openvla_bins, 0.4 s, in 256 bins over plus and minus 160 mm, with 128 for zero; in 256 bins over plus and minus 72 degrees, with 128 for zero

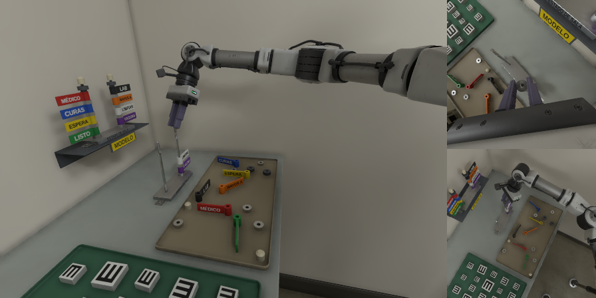R -158 -82 697, -28 96 3, -70 -23 67, 22. Camera 381, -5 -92 -38

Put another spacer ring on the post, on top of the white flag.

128 134 131 128 128 128 0
